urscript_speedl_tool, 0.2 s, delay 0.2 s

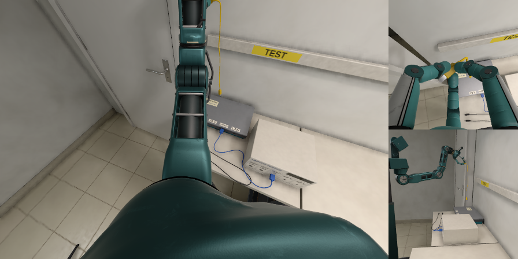R 51 98 603, 39 68 63, 50 42 -76, 9, tips 0 -14 151, 10 6 150, -12 7 151. Base. Head -17 55. Camera 1467, 0 82 57, 100 0 0

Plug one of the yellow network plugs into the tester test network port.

speedl(in_tool([0.055, 0.086, 0.151, -0.38, 0.07, 0.38]), a=5)
rq_move(255)
set_thumb([0.000, 0.000, 0.000])
set_index([0.000, 0.000, 0.000])
set_middle([0.000, 0.000, 0.000])
set_base([0.000, 0.000, 0.00])
set_head([0.00, 0.00])
